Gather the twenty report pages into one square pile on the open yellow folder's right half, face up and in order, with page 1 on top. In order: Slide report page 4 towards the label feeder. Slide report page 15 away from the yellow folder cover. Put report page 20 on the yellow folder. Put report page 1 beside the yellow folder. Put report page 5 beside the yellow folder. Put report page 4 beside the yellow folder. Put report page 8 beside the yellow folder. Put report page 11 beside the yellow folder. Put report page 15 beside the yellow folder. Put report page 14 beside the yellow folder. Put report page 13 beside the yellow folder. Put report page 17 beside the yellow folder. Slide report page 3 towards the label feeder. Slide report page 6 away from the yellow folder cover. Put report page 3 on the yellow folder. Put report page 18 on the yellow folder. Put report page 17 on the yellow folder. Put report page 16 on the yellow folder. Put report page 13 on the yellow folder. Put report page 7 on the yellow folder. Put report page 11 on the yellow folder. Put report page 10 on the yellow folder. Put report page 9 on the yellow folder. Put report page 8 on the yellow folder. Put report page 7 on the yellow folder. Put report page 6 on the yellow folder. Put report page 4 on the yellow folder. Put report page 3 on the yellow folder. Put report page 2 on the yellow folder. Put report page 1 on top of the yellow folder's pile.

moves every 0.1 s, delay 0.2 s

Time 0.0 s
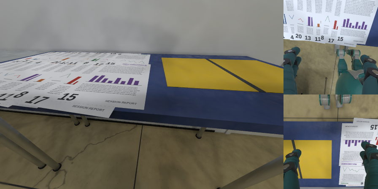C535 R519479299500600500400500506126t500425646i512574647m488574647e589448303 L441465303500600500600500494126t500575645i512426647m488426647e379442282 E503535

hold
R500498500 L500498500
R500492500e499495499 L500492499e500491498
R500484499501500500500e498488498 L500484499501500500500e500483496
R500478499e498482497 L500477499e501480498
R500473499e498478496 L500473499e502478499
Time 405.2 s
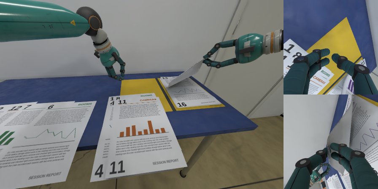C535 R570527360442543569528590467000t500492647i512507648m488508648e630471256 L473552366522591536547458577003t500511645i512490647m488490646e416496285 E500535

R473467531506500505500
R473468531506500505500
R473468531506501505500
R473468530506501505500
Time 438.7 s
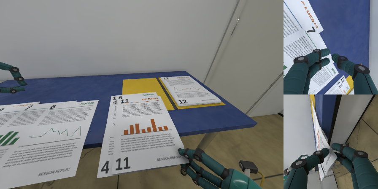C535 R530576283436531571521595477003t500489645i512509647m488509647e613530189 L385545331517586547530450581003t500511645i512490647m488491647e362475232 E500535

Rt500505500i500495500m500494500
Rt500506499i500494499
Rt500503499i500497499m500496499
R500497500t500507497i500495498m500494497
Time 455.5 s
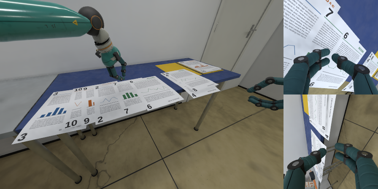C535 R604553325444554562536584459018t500482645i512517647m488517646e635460245 L474551366522591536548458577003t500511645i512490647m488491647e417496286 E500535

R451519492503496503500e496522509
R454518492503496503500
R459517493503497503500e498527502
R462517492502497502500e502536490
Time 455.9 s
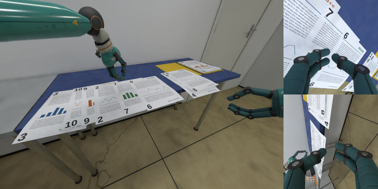C535 R584561322438549561534587465018t500482645i512517647m488517646e634469248 L474552366522591536548458577003t500511645i512490647m488491647e417496286 E500535

R462515493502496502500e502542483
R464514493502497503500e499542483
R460517493502497503500e493546485
R454519492503496503500e488550487
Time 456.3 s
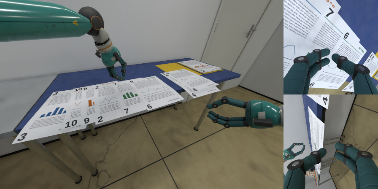C535 R566568318432544559533590470018t500482645i512517647m488517646e634484245 L475551366522591536548458577003t500511645i512490647m488491647e417496286 E500535

R451519492504496503500e483549490
R450521491503496504500e478548492
R450519492503496504500e474545493 L498509500
R450521491503496503500e470543494 L495526498
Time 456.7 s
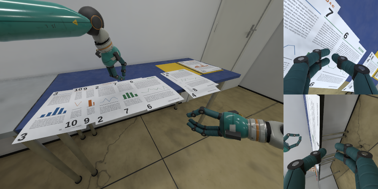C535 R546576314427539557530592475018t500482645i512517647m488517646e628505240 L475552366522591535548458577003t500511645i512490647m488491647e417496286 E500535

R450521491503497503500e468540495 L494536497
R450520491503497503500e465537496 L496536498
R451520493502496503500e462533497 L498529499
R451519496502496503500e458530499 L499517500
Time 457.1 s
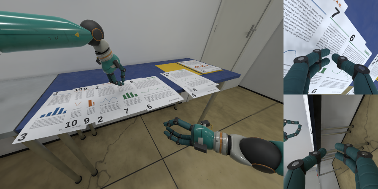C535 R523584311422532554526595482018t500482645i512517647m488517646e615524238 L473561366522591536548458577003t500511645i512490647m488491647e417500284 E500535

R454517506502498502500e456524506 L500509500
R456515519501499501500e454518516 L500506499
R461510530 L500502500
R468506534
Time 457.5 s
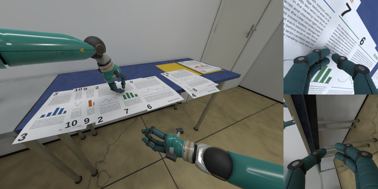C535 R501593310418526551522597486018t500482645i512517647m488517646e597537238 L472570366522591536548458577003t500511645i512490647m488491647e420504283 E500535

R473502537
R477499538 Li500498501m500498501
R484483528
R494464511
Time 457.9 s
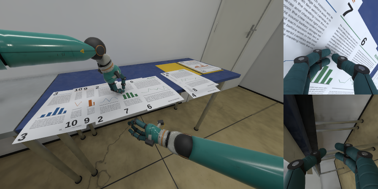C535 R486596324417526550522597487018t500482645i512517647m488517646e578539251 L472570365522591536548458577002t500511645i512492646m488492646e419504283 E500535

R500454502
R501454499 Lm500497500
R497467498 Li500497501
R493484496
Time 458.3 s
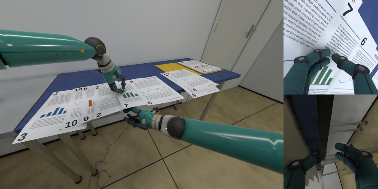C535 R482582331418526550523596487018t500482645i512517647m488517646e581533258 L472570366522591536548458577002t500511645i512491646m488491647e419504283 E500535

R488495493 Lm500498501
R484499490
R483501490
R486501491 Li500497502
